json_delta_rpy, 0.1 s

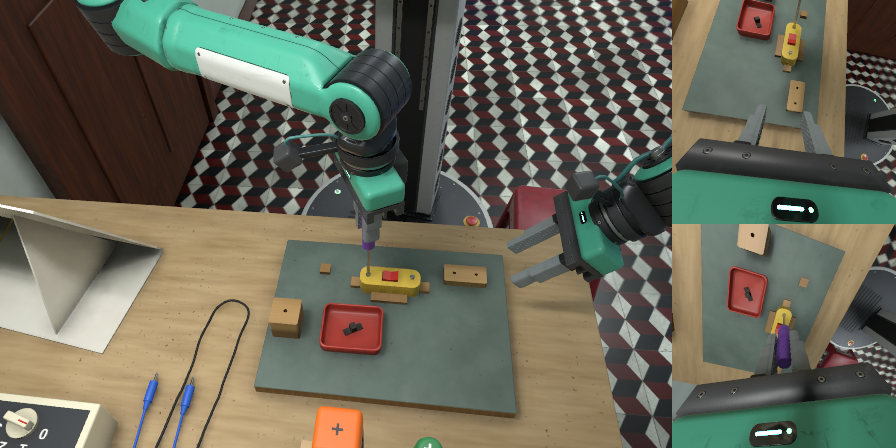R 562 89 156, 0 0 -100, -78 -63 0, 16. L 517 291 101, 15 -65 -75, -98 -22 0, 46. Camera 993 222 700, -59 -24 -77, -33 94 -4

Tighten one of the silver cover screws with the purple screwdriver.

{"right": {"position": {"x": -0.5, "y": -0.2, "z": 3.0}, "rotation": {"roll": 0.0, "pitch": -0.1, "yaw": 5.2}, "grip": 0.00}}
